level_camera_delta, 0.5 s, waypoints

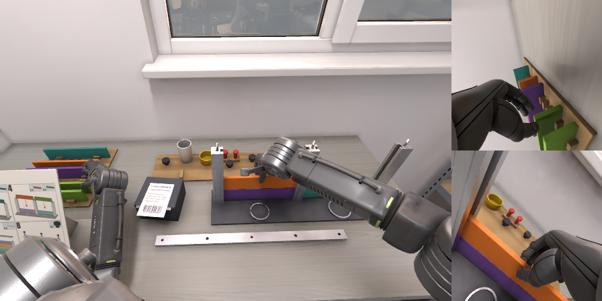R 103 489 431, 1 100 2, -5 -2 100, 4, tips 13 31 104, 20 48 105, 5 48 105, -9 36 47, -18 35 43. L -446 537 461, -86 51 -3, 3 0 -100, 17, tips 12 -25 104, 20 -54 105, 5 -54 105, -8 -33 56, -18 -33 50. Base. Head 32 41. Camera 604, 0 66 75, 100 0 0

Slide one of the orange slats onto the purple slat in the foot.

R500501500500500500509t500494500i500506500m500506500r500500500l500500500 L489520499500500500501t500500500r500500500l500500500 B500500500
